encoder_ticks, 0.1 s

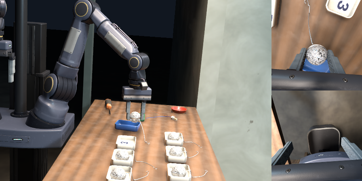R joints -44 40 0 58 -14 96 44, 440 70 253, 0 0 -100, 0 -100 0, 110. L joints 42 -5 -27 111 -11 55 -50, 154 532 76, 1 0 -100, 24 -97 0, 46. Torso joints 402. Camera 1645 575 509, -98 -3 -21, -5 100 7
1550,2504,2050,2713,1884,3135,2552,110,2524,1991,1744,3306,1923,2675,1478,46,402

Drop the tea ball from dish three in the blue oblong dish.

1550,2505,2050,2713,1884,3135,2552,110,2540,1943,1714,3371,1907,2649,1396,40,402
